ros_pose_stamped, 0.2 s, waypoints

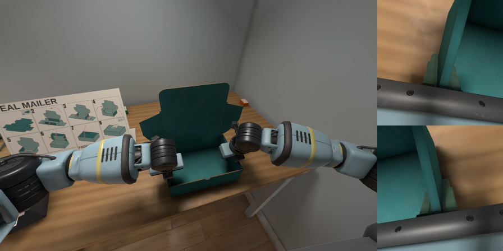R 523 -226 826, 35 3 -94, 11 -99 1, 9. L 490 32 825, 33 4 -94, 12 -99 0, 9. Base. Head -8 42. Camera 194 -12 1326, 74 -10 -67, -14 -99 0
right_pose: {position: {x: 0.5231, y: -0.2260, z: 0.8260}, orientation: {x: -0.983, y: -0.055, z: -0.177, w: 0.007}}
right_gripper: {position: 0.0092}
left_pose: {position: {x: 0.4897, y: 0.0323, z: 0.8250}, orientation: {x: -0.984, y: -0.058, z: -0.169, w: 0.009}}
left_gripper: {position: 0.0095}
base: {forward: 0.0000, left: 0.0000, turn_left: 0.000}
head: {pan: -0.139, tilt: 0.733}

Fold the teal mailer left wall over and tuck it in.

right_pose: {position: {x: 0.5205, y: -0.2294, z: 0.8259}, orientation: {x: -0.984, y: -0.021, z: -0.176, w: -0.004}}
right_gripper: {position: 0.0068}
left_pose: {position: {x: 0.5146, y: 0.0331, z: 0.8268}, orientation: {x: -0.985, y: -0.024, z: -0.171, w: 0.003}}
left_gripper: {position: 0.0074}
base: {forward: 0.0000, left: 0.0001, turn_left: 0.000}
head: {pan: -0.140, tilt: 0.733}
